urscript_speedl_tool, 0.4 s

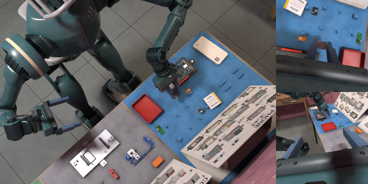R -308 1199 408, 85 32 41, 48 -18 -86, 110. L 87 1345 530, 39 82 -43, -74 0 -67, 26. Base. Camera 1400, -5 93 37, 100 5 0

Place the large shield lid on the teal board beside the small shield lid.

speedl(in_tool([0.000, 0.000, 0.000, 0.00, 0.00, 0.00]), a=5) # right
rq_move(0) # right
speedl(in_tool([-0.109, -0.159, -0.076, 0.03, -0.01, -0.03]), a=5) # left
rq_move(202) # left
set_base([0.000, 0.000, 0.000])
